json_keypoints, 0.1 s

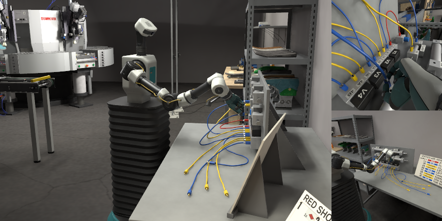R 705 -191 195, 74 -1 -67, -21 95 -25, 3, tips 17 34 107, 19 58 108, 6 45 62, -10 43 56, -22 42 51. Base. Camera 1060 -2034 651, -39 89 -22, 92 40 -1
{"arm": {"points": [616.0, -189.5, 275.6, 707.4, -201.7, 197.9, 702.6, -180.0, 192.3], "thumb": [17.0, 33.9, 106.6], "index": [18.5, 58.1, 108.2], "middle": [6.4, 45.4, 62.4], "ring": [-10.1, 43.1, 55.9], "little": [-21.7, 42.0, 50.9]}, "base": [0.0, 0.0, 0.000]}

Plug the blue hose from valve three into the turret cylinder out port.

{"arm": {"points": [617.0, -188.7, 275.2, 708.2, -199.9, 197.4, 704.2, -180.9, 192.5], "thumb": [20.2, 53.6, 94.0], "index": [22.6, 39.4, 95.2], "middle": [6.4, 45.4, 62.5], "ring": [-10.2, 42.5, 55.1], "little": [-21.3, 41.9, 51.2]}, "base": [-0.1, 0.1, 0.000]}
